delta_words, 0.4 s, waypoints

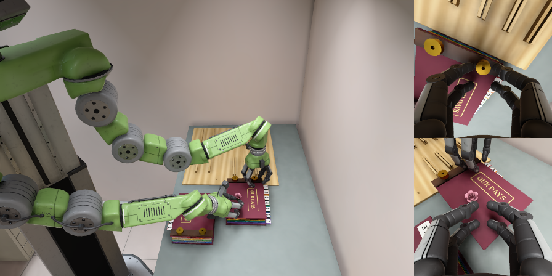R 43 835 745, 55 64 54, 71 0 -71, 12, tips 18 -14 146, 18 14 147, -18 14 147, -18 -14 147. L 143 841 875, 0 100 0, 95 0 30, 30, tips 18 23 147, 18 -23 147, -18 -23 147, -18 23 146. Base. Camera 904, -4 57 82, 100 7 0

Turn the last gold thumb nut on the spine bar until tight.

R left 2 down 4 tipaway 0 open 1t500500500i500501499m500501500r500499500 L right 11 away 11 ccw 51 open 1t500500500i500500500m500501500r500500500 B500500500
